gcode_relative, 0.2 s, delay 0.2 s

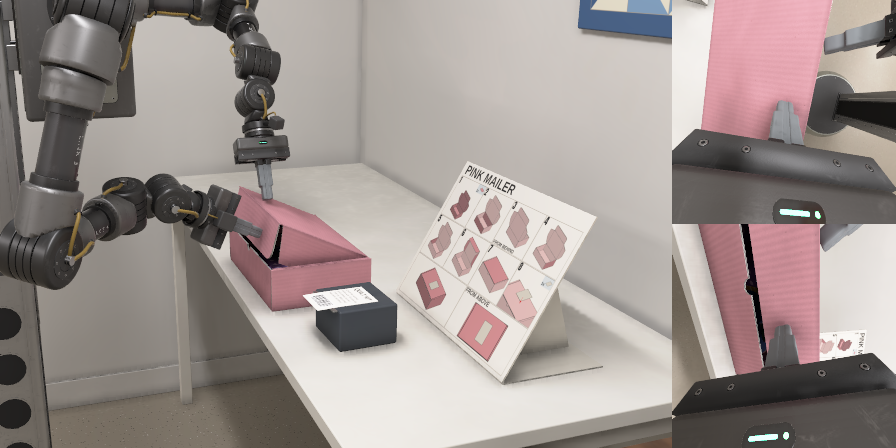R 358 -71 915, 85 26 -46, 44 14 89, 0. L 417 44 956, 0 -42 -91, -100 1 -1, 0. Base. Camera -32 -1623 1412, 33 90 -29, 94 -34 1

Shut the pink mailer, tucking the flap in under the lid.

T1 G91 G1 X-1.0 Y4.6 Z-0.6 A0.3 B-1.4 C0.0 S0.0
T2 G91 G1 X0.0 Y0.0 Z0.0 A0.0 B0.0 C0.0 S0.2
